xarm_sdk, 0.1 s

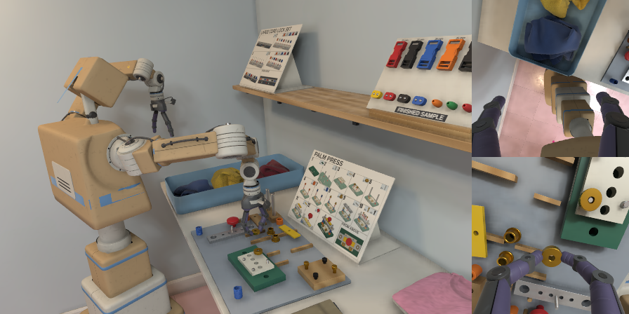R 361 -413 839, 0 0 -100, -99 15 -1, 22, tips 0 -18 146, 0 21 146. L 377 160 1132, 0 0 -100, 0 -100 0, 126, tips 0 75 146, 0 -74 147. Base. Camera -433 -1287 1497, 61 73 -30, 74 -67 -10
right.set_servo_cartesian([361.5, -413.3, 839.2, -179.7, 0.0, -98.3])
right.set_gripper_position(147)
right.move_thumb(0.0, -17.7, 145.8)
right.move_index(0.0, 20.8, 146.1)
left.set_servo_cartesian([376.7, 160.0, 1132.2, -180.0, 0.2, 0.0])
left.set_gripper_position(850)
left.move_thumb(0.0, 74.6, 146.0)
left.move_index(0.0, -74.0, 146.6)
base.move(0.0, 0.0, 0.0)

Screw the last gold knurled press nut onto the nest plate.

right.set_servo_cartesian([334.4, -455.7, 851.4, -180.1, -0.3, -90.8])
right.set_gripper_position(47)
right.move_thumb(0.0, -2.4, 140.0)
right.move_index(0.0, -2.0, 137.3)
left.set_servo_cartesian([376.5, 159.5, 1132.4, -180.0, 0.1, 0.0])
